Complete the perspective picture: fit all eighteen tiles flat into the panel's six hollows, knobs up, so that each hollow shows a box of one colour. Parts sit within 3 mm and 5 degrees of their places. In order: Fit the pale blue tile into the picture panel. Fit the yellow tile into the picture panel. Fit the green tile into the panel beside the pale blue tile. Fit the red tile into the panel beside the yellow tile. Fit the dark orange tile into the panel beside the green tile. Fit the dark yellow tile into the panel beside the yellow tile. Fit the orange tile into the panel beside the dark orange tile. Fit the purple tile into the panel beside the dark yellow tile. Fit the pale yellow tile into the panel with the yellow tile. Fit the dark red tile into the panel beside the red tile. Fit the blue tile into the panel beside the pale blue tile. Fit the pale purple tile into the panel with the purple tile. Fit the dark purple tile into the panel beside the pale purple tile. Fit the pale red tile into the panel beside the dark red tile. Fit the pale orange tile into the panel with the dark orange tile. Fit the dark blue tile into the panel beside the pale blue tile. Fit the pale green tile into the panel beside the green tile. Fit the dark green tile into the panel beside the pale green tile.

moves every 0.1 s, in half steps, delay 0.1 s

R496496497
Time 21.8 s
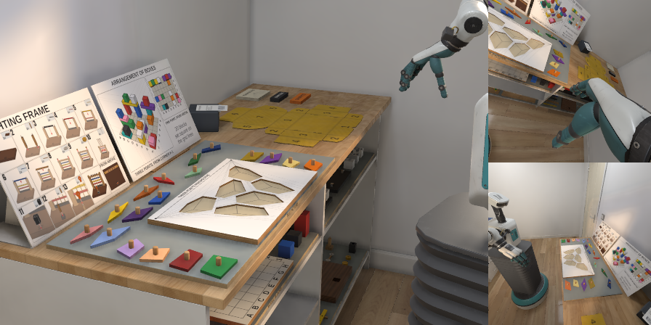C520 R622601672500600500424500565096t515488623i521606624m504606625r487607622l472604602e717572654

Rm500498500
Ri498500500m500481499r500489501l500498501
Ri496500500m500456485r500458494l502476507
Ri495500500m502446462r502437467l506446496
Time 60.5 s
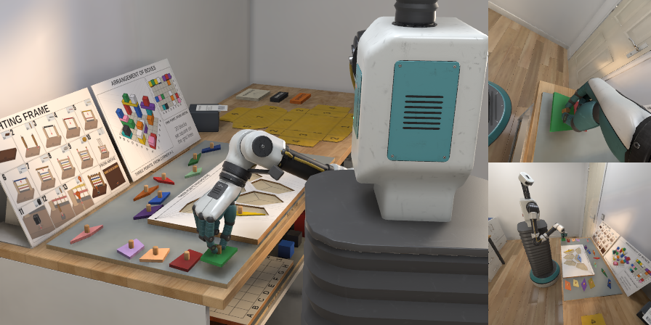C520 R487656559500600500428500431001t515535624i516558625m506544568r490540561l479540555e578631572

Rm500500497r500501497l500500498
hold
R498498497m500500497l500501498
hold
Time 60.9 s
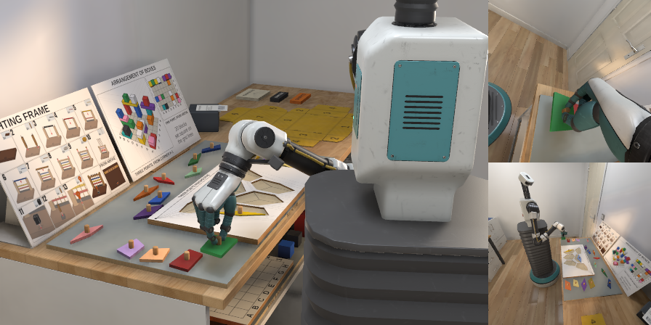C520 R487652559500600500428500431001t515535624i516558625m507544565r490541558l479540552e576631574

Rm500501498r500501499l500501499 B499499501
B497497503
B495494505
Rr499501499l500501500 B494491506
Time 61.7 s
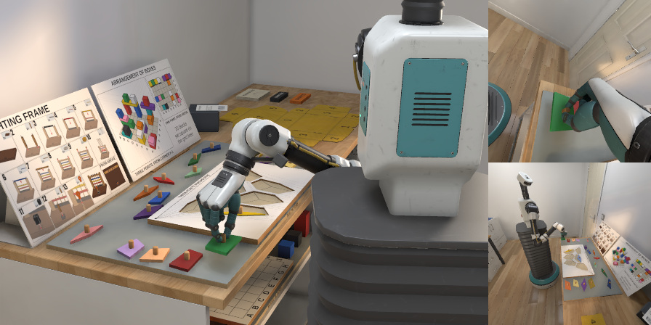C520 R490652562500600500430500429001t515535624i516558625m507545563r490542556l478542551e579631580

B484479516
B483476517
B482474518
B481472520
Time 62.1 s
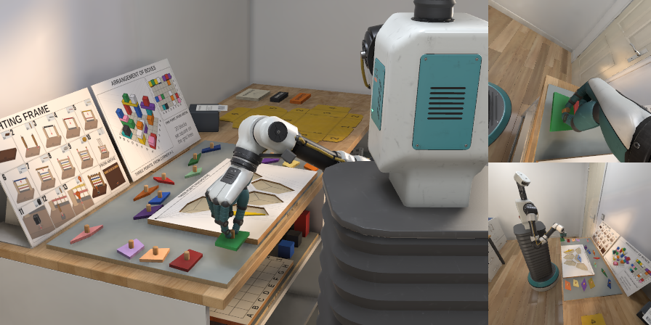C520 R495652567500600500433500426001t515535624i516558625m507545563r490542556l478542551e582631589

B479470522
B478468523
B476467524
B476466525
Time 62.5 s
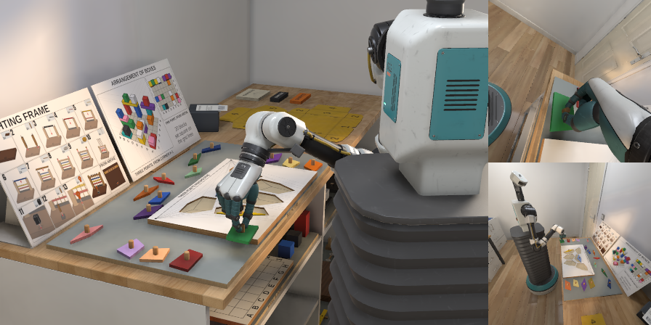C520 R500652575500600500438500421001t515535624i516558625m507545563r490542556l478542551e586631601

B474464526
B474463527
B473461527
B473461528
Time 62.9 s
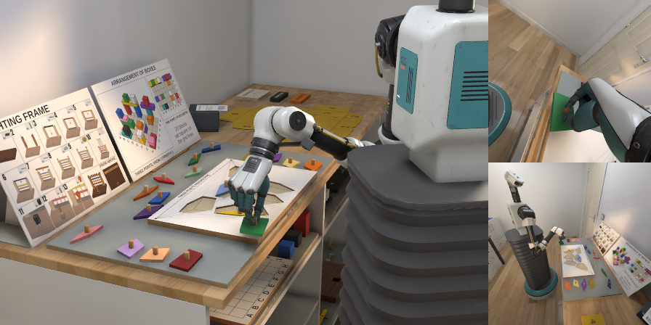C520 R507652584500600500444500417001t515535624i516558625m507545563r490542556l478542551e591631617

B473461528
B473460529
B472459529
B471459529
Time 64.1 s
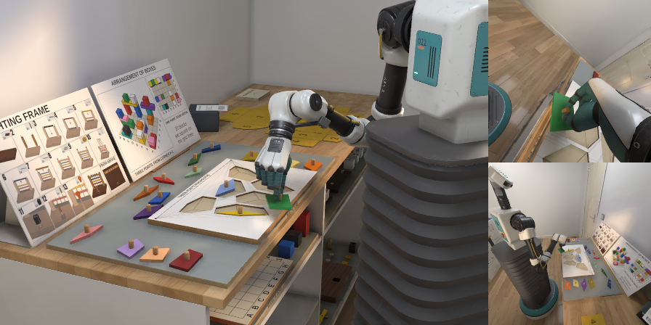C520 R523652618500600500466500406001t515535624i516558625m507545563r490542556l478542551e596631670

B477467524
B477469523
B479470522
B481472520
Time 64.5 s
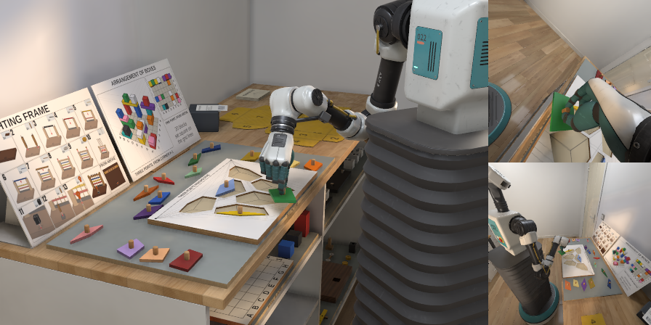C520 R526652628500600500473500404001t515535624i516558625m507545563r490542556l478542551e595631685

B482475518
B483476517
B484478516
B486481514
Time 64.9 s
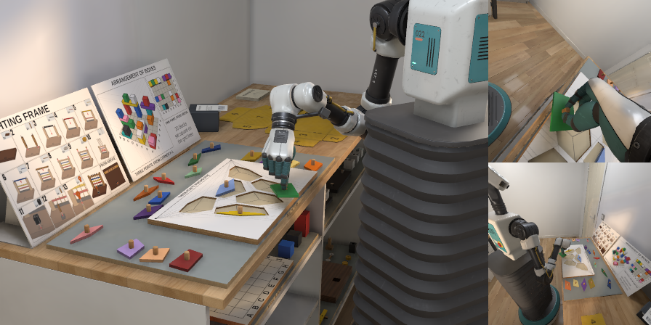C520 R528652635500600500478500402001t515535624i516558625m507545563r490542556l478542551e594631696

B488484512
B490486510
B492488508
B494491506
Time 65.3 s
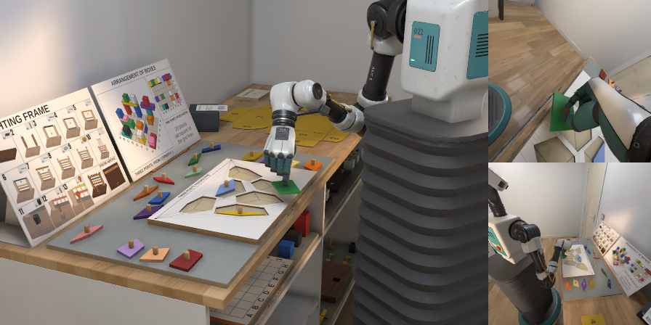C520 R529652641500600500482500402001t515535624i516558625m507545563r490542556l478542551e593631704

B495494505
B497497503
hold
hold
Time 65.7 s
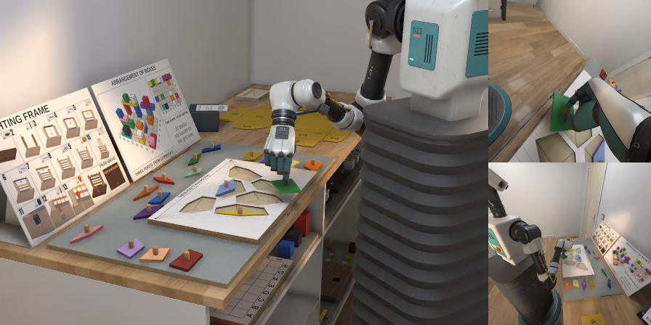C520 R529652642500600500483500401001t515535624i516558625m507545563r490542556l478542551e592631707

hold
hold
hold
hold
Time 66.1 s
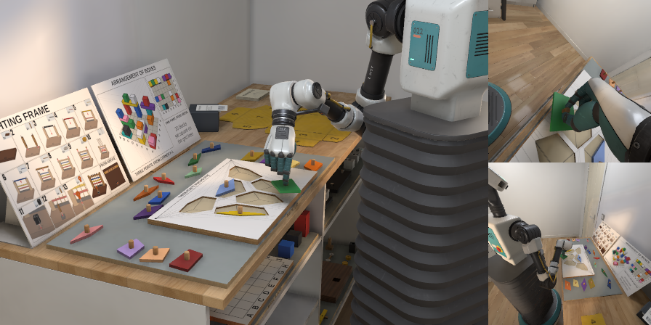C520 R529652642500600500483500402001t515535624i516558625m507545563r490542556l478542551e592631707

hold
hold
R488498514502488498500
R475498535504474498500
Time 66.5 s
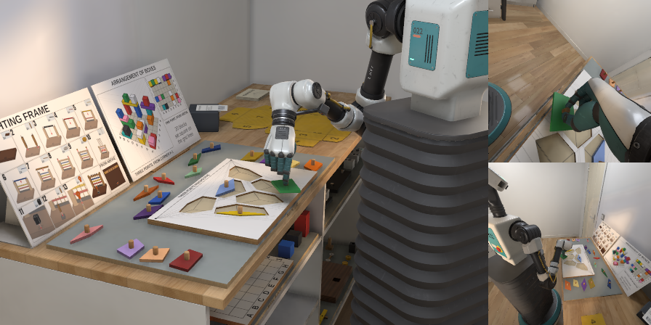C520 R529652642500600500483500401001t515535624i516558625m507545563r490542556l478542551e592631707

R460498559508464496500
R454498569508460494500
R448498580510456494500
R447496584510454496500
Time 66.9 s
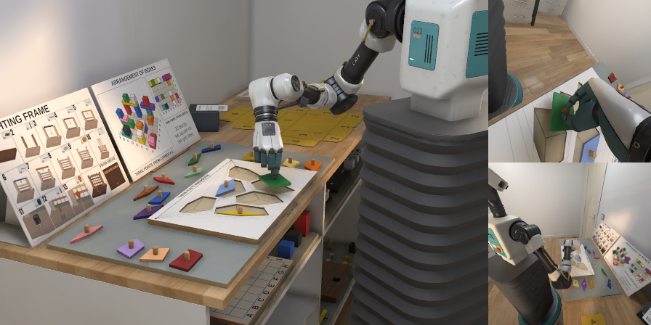C520 R521652655503600506509505401001t515535624i516558625m507545563r490542556l478542551e574617727

R445494586508454498500
R443496588508456498500
R448498582508462498500t502507498r500501500
R458498569508470498500
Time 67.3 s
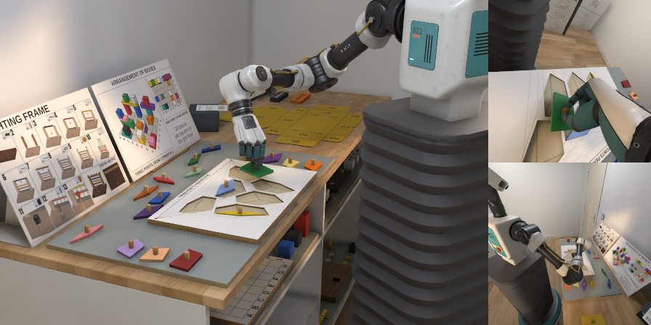C520 R509652674502599512540511409001t515535624i516558625m507545563r490542556l478542551e560603735

R470500551506478500500
R481504533504484500500
R492504514
hold
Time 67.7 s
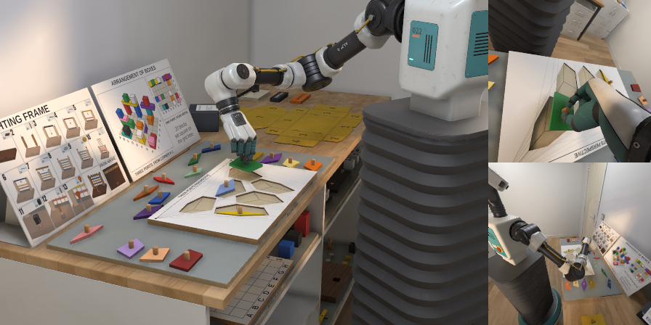C520 R503653684500599515553513416001t516535624i516558625m507545563r490543556l478542551e556601733

hold
R502496500502500500500
hold
R500498498502498500500
R500502498500492500500
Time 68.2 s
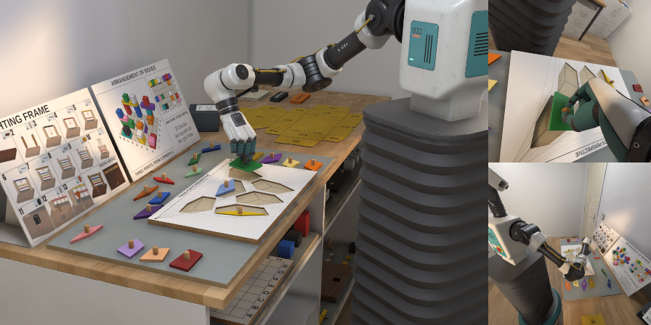C520 R503653684500599516553514417001t516535624i516558625m507545563r490543556l478542551e556602732

R500506498500488500500
R500518498
R502526498
R502526498
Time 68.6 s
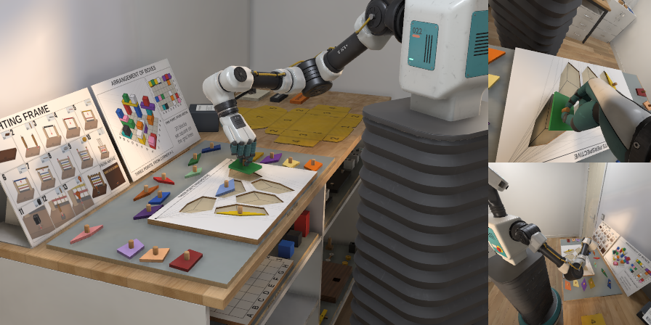C520 R503655684499599516558514420001t516535624i516558625m507545563r490543556l478542551e556605729

R502518498
R502510494
R502502492500500500500
R502500496492500500500
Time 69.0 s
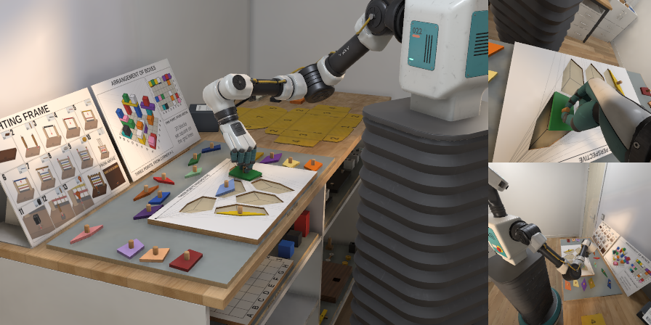C520 R503660684499599516558514420001t516535624i516558625m507545563r490543556l478542551e557608727

R502502502486500500500
R502504508480500501500
R502504508480500499500
R500504504486500500500t500507498
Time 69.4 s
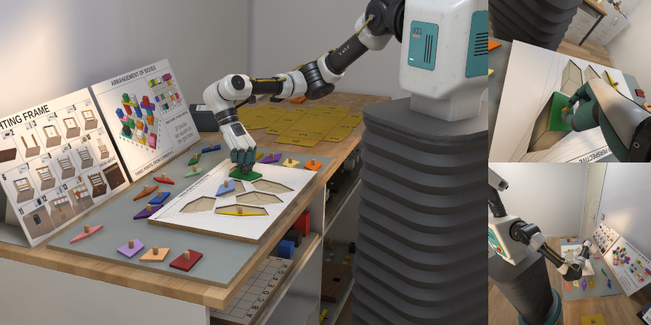C520 R503661684499600508558507419001t516535624i516558625m507545563r490543556l478542551e558606730

R500502500492500500500
hold
hold
hold
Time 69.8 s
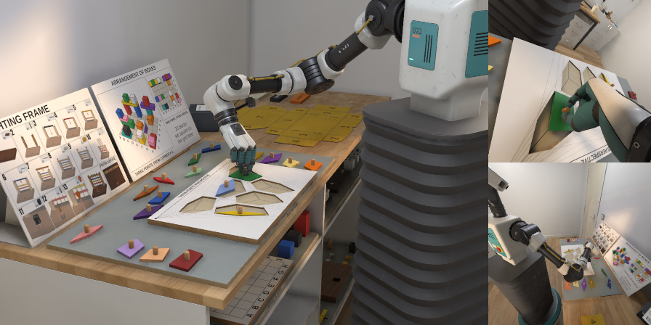C520 R503662684500600501558501419001t516535624i516558625m507545563r490543556l478542551e558603732

hold
R502498500
R504498500
hold
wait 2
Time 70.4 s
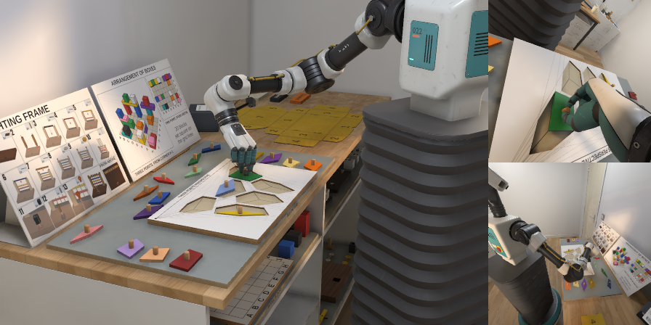C520 R503662684500600501558501419001t515535624i516558625m507545563r490543556l478542551e558603733

Rt500503499i500497499
R500496498t500499500i500501500
Rt500498500i500502500
R502492498t500496500i500504500
R502478498t500491500i499509500m500499503r500499502l500499502
R500464498502502500500m500498504r500498504
R488460498500512500500m500499508r500497504l501498505
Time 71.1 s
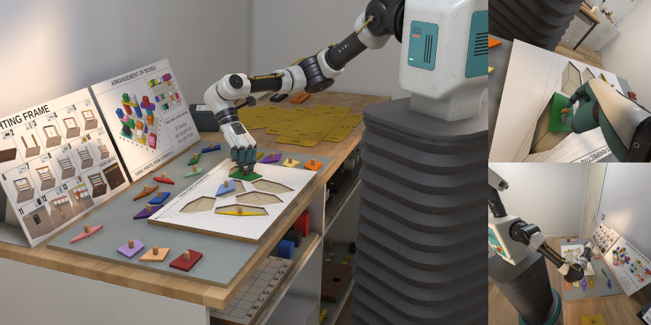C520 R503660684500600501558501419009t515530624i516563625m507545563r490543557l478542552e558602734

R474466499500526500500r500499505l500499504
R456480499500546500500r500500504l500500503
R442490498500562500500i500501501m500500502r500500504l500500502
R432496498500572500500t500499501m499500502r500500502
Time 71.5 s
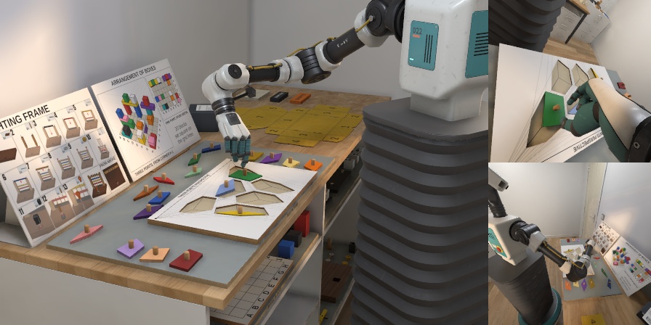C520 R498654684500600501543501410016t515525624i515569625m507544571r490540563l478540557e556596737

R426496498500578502500m499500502r500500502l501500501
R422498498500580502500m500500502l501500501
R422498496500580502500
R422498496500582502500l500499501
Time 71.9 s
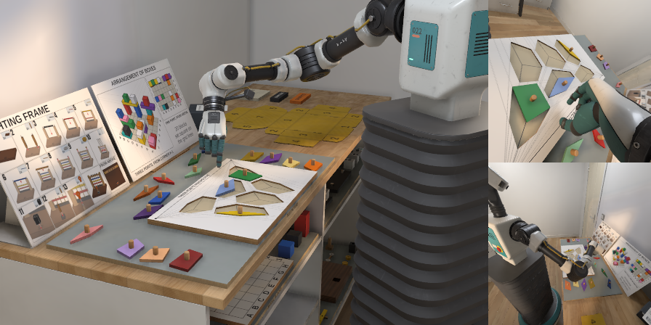C520 R483654685501600501491501400018t515524625i515570626m506543573r490540565l479540558e555595737

R422498496500582502500
R422498496500582502500
R422498496500582502500
R422498496502582502500
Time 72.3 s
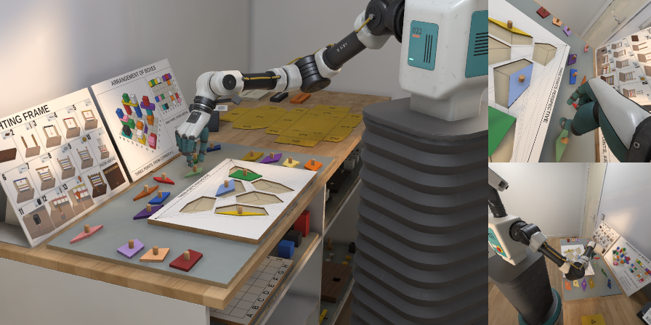C520 R467654684502600500438501421017t515524625i515570626m507543574r490540566l478539559e555603730

R424498496502580502500
R432502496502572502500
R444508498502560502500
R462514497502542502500
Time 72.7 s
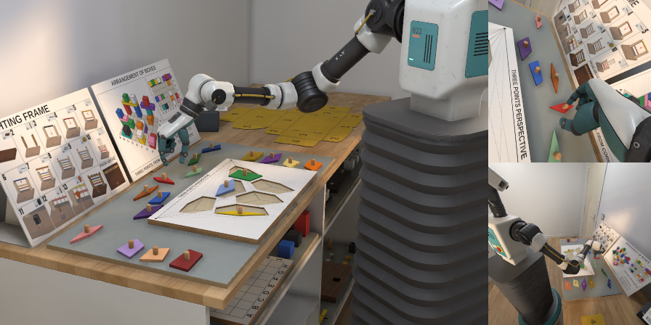C520 R451654684501600499406501465017t515524625i515570626m507543574r490540566l478539559e550613713

R480516499502526502500
R492510498
hold
hold
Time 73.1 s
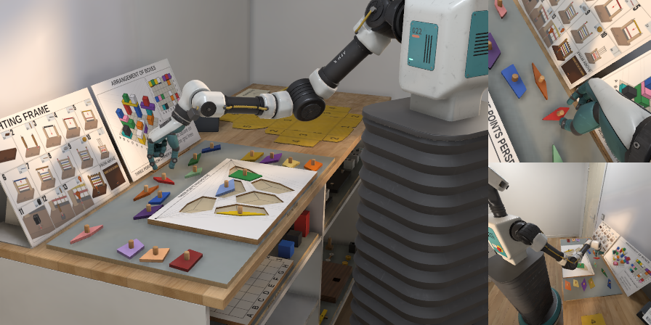C520 R445658684501600499401501486017t515524625i515570626m507543574r490540566l478539559e548615703

hold
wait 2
R504496500
hold
hold
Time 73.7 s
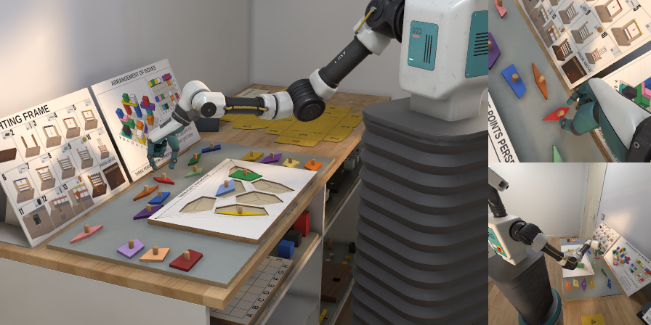C520 R445658684500600500401500486017t515524625i515570626m507543574r490540566l478539559e548615703

hold
R502516500500502500500t500506500i500493500
R502534500
R502534498t500506500i500493500
R502520498t500505500i501495500
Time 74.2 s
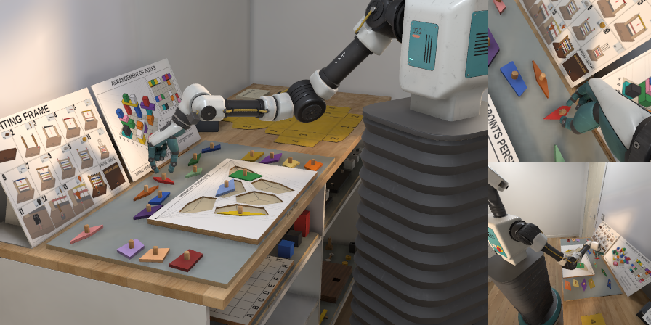C520 R445661684501600500401501487011t515528625i515565626m507543574r490540566l478539559e548616702

Rt500503499i501495499
Rt500507498i501491498m500500498r500500498l501500499
Rt500502500i500499500m500500501r500500501l501500500
Ri500499500m500500501r500500501
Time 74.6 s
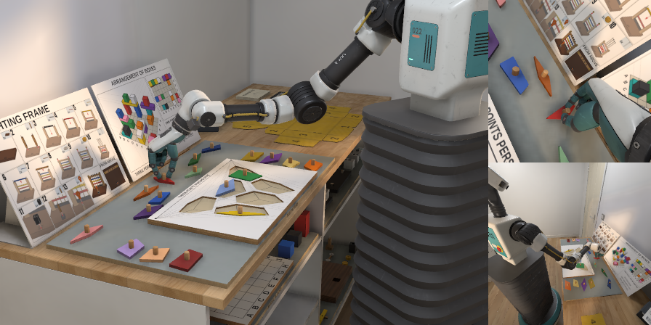C520 R445665684501600500401501487002t515534624i516558625m507543573r490540565l479539559e548616700

Rt501505498i501495498m500500499r500500499l500500499
Rt501507497i501492497m500500497r500500497l500500497
Rm500500497
R502488500t500508498i501493498m500500497r500500497l501501497
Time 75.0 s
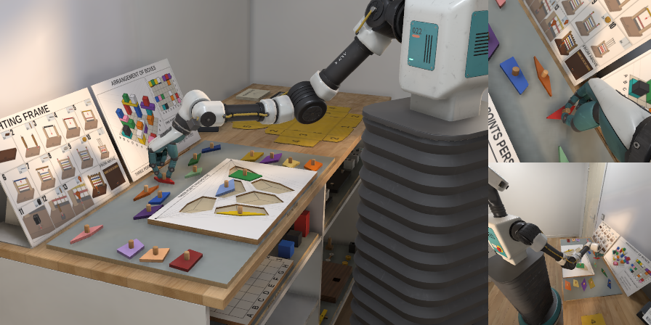C520 R445665684501600500401501487001t515534624i516557625m507543572r490540564l479539558e548616701

R502470500m500500497r500500497
R504456496500498502500m500500497l501501498
R508450488502496502500m500500497r500500497l500500498
R517454469502490502500
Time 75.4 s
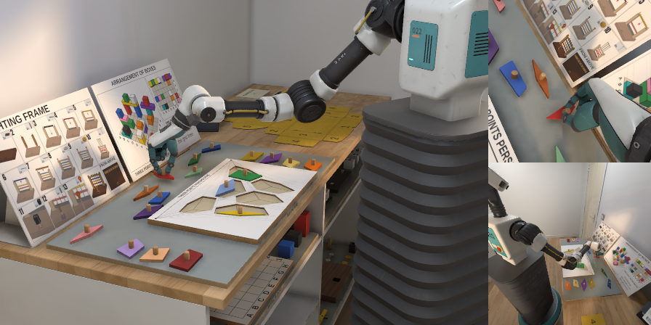C520 R445660684500600500401500486001t515535624i516557625m507544569r490540561l479540555e548615702

R526458445502482502500i501492497m500500497r500501497l500500498
R538470423502474502500
R543484409504468504500m500500497r500501498l500501499
R545494403504466506500
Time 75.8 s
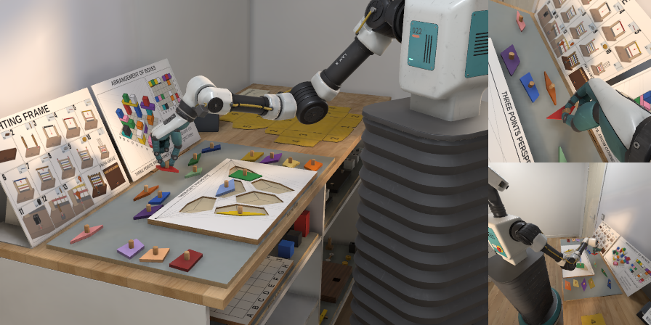C520 R449652674498600501403499475001t515535624i516557625m507544566r490541558l479540552e550617701

R547498401502464506500
R547498403502464506500i501493498m500501499r499501499l500501499
R547498403502466506500
R547496401500466506500
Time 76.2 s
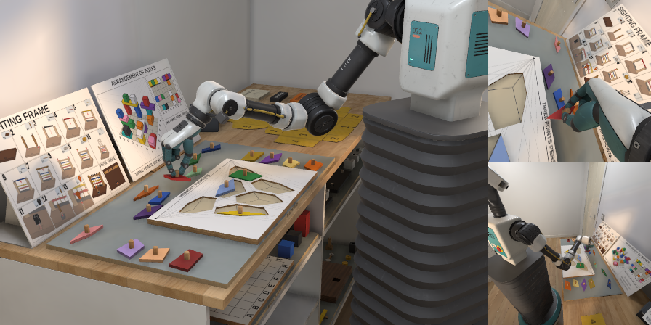C520 R458652654493600503412496452001t515535624i516557625m507544564r490541557l478541551e555623691

R547496403500466506500
R543496409500466506500
R538496421500472506500
R528500443500480504500
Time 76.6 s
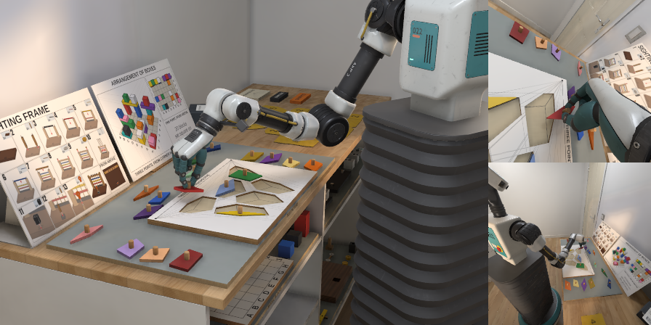C520 R467652635488599502427493432001t515535624i516557625m507545563r490542556l478542551e561627678

R521506463500486502500
R511508480
hold
hold
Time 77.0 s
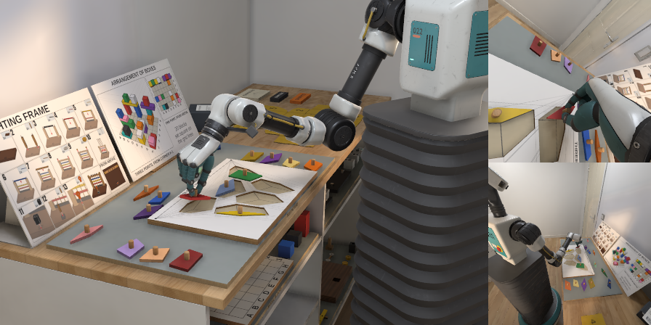C520 R471653626486599501435491425001t515535624i516557625m507545563r490542556l478542551e563628672

hold
hold
R502498500500494502500
R502504500500492502500
R502516500500494502500
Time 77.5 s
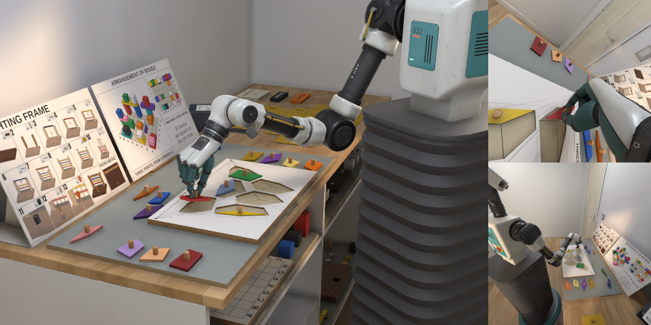C520 R471654626486599500436491424001t515535624i516557625m507545563r490542556l478542551e563628672

R502526498
R502526498
R504520500
R504510498
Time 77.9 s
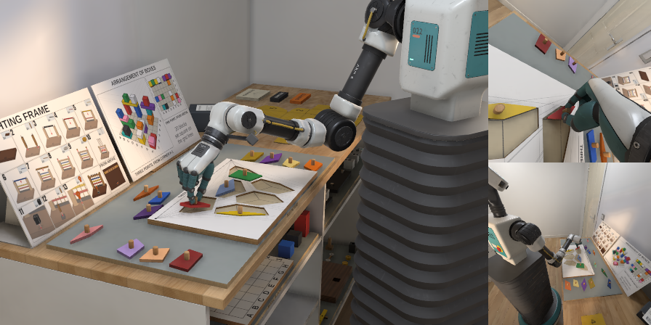C520 R471658625485599500438491422001t515535624i516557625m507545563r490542556l478542551e564628673

R504504496
R502500496498500494500
R500500498498500488500
R496502500498500484500
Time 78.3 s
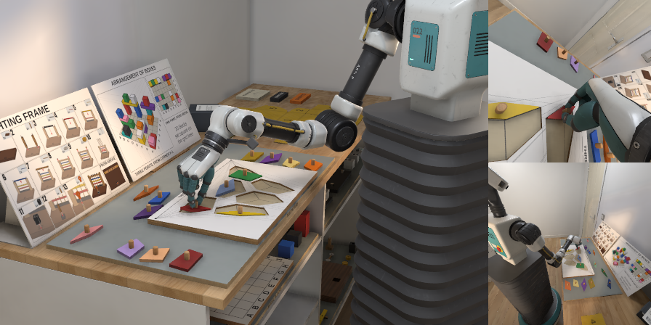C520 R471661625487599499438491422001t515535624i516557625m507545563r490542556l478542551e564628673

R494504500498500484500
R496502500498500488500
R500500498
R502498498500500498500
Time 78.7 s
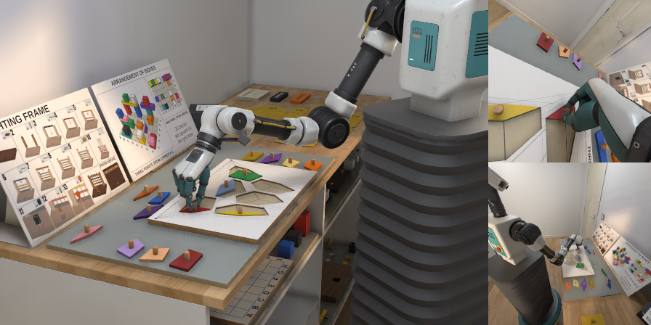C520 R470662625497600498437496422001t515535624i516557625m507545563r490542556l478542551e559626673

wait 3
R502496500t501504499i501496499
Rt500501500i500500501
Rt500498500i500502500
R502492498t500496500i499504499
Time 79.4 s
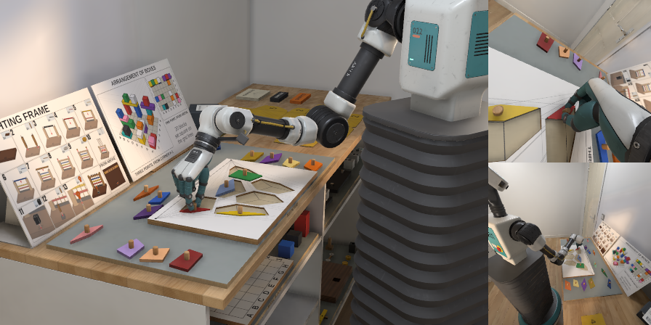C520 R470662625498600497437497422002t515534624i516559626m507545563r490542556l478542551e559625673

R502478498t500490500i499510499m500500502r500499502l500499501
R500462500500502500500i499510500m500499505r501497503l501497503
R492458512500512500500t500495500m500499504r500499506l500499504
R481464523500522500500m499499507r500500504l500499503
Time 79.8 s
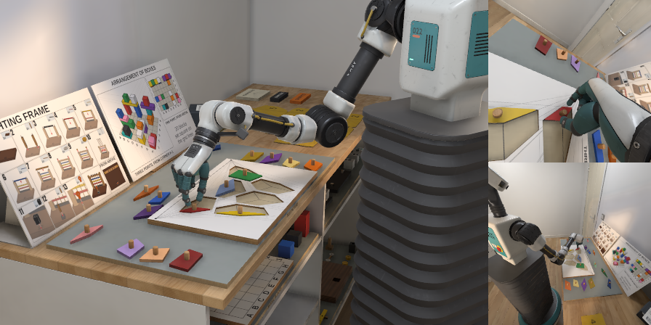C520 R470657625498600497436497423016t515525624i515568625m507544567r490540559l478540553e558625673

R465478539502538500500r500499503l500501504
R454488549502552500500m500500505r500500502l501499504
R444496560502562498500r500500502l501499504
R440498566500568498500r500500502
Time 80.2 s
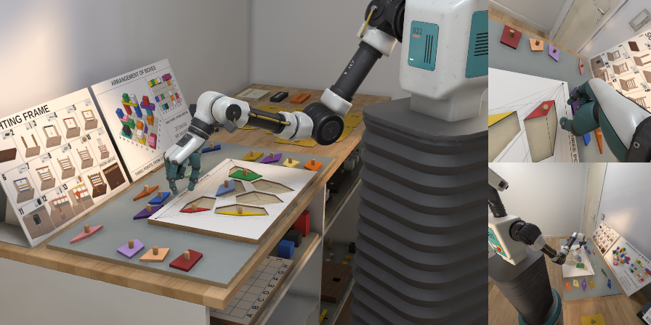C520 R462654634498600499416498445017t515525624i515570625m506543573r490540563l478539558e556624674

R438496568502570500500r500500502
R436496568502570500500m500500501
R436496568502568500500r500501501
R438498568502568500500
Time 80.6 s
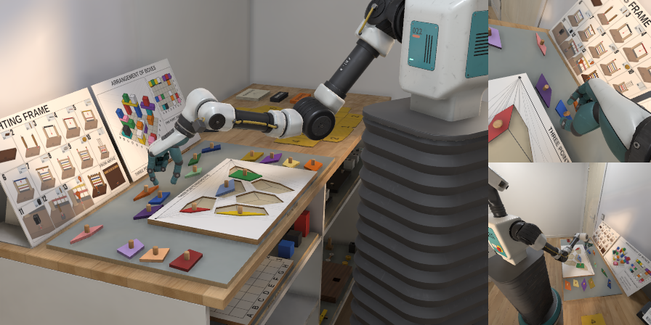C520 R448654648500600499400500491017t515525624i515570625m507543574r490540565l479539560e550620673

R446500560502562500500
R456504549500552500500
R471512535500536500500
R485514520502522500500
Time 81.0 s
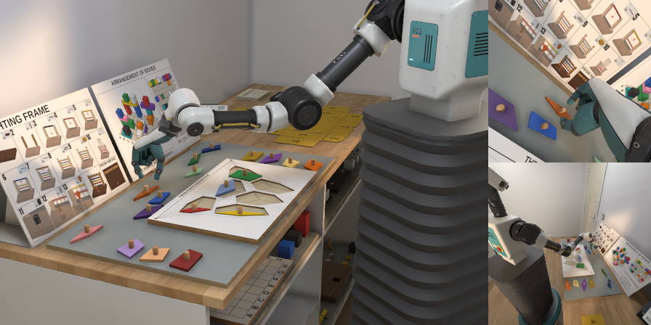C520 R437655660500600499405501532017t515525624i515570625m507543574r490540566l479539560e540612670

R494510508
R500500502
R504496500500500502500
hold
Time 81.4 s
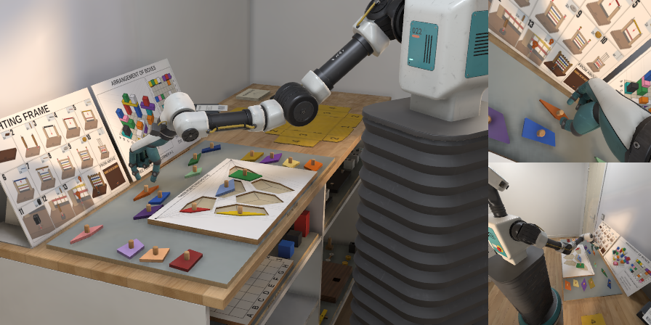C520 R435658662500600500407500538017t515525624i515570625m507543574r490540566l479539560e538609668

hold
R500518498t500504500i500495500
R500536498t500509500i500490500
R502536498t500503499i500496499
